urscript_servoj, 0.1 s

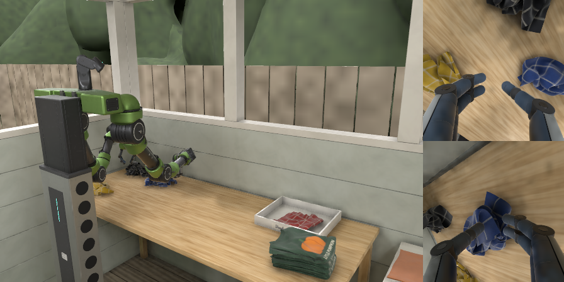R joints -15 36 61 64 -70 106, 684 98 874, 8 46 -88, -15 -87 -47, 30, tips 0 -24 145, 12 23 146, -12 23 146. L joints 26 17 117 41 -112 133, 508 350 962, 0 0 -100, 71 -70 0, 26, tips 0 22 145, 12 -21 147, -12 -21 147. Torso joints 578. Base. Camera -909 -1473 1659, 76 60 -25, 61 -79 -2
servoj([-0.2606, 0.6228, 1.0574, 1.1169, -1.2176, 1.8418]) # right
rq_move(195) # right
set_thumb([0.000, -0.024, 0.145]) # right
set_index([0.012, 0.023, 0.146]) # right
set_middle([-0.012, 0.023, 0.146]) # right
servoj([0.4457, 0.2974, 2.0496, 0.7179, -1.9612, 2.3293]) # left
rq_move(202) # left
set_thumb([0.000, 0.022, 0.145]) # left
set_index([0.012, -0.021, 0.147]) # left
set_middle([-0.012, -0.021, 0.147]) # left
set_torso([0.578])
set_base([0.000, 0.000, 0.0000])

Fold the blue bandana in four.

servoj([-0.2776, 0.6375, 1.0428, 1.1121, -1.2030, 1.8498]) # right
rq_move(196) # right
set_index([0.012, 0.023, 0.147]) # right
set_middle([-0.012, 0.024, 0.147]) # right
set_thumb([0.000, 0.022, 0.146]) # left
set_base([0.000, 0.000, 0.0002])
